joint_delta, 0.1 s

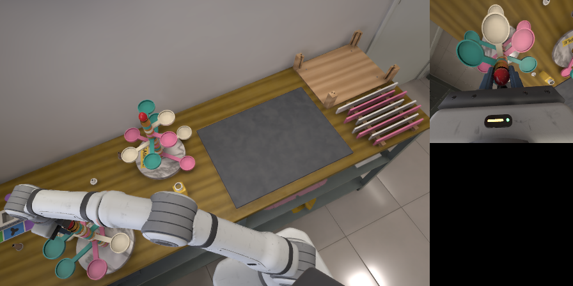R joints -55 41 65 0 73 -171, 436 541 305, 0 0 -100, 73 -69 0, 30. Torso joints 611. Base. Camera 33 199 1193, 46 -17 -87, -42 -91 -5

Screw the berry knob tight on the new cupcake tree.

R500500500500500610498
